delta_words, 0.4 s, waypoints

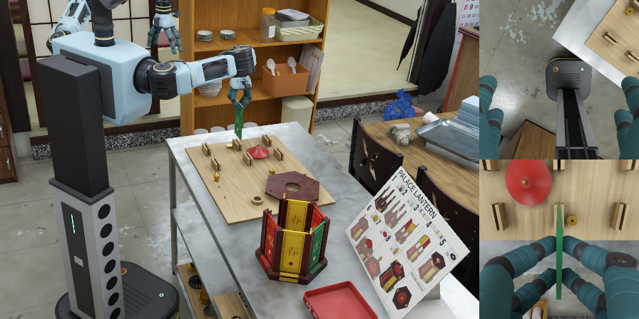R 40 905 1944, 0 100 1, -93 0 -37, 0, tips 19 -7 130, 19 8 130, -19 7 131, -19 -8 130. L -268 684 1992, 0 100 0, 82 0 -57, 112, tips 19 66 131, 19 -66 131, -19 -66 131, -19 66 131. Base. Camera 1126, 2 52 86, 100 -5 0

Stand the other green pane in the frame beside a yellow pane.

R right 9 up 114 near 46 tipnear 1 cw 4t500514493i500478488m500478488r500521488 L right 0 tipaway 0 B500500500
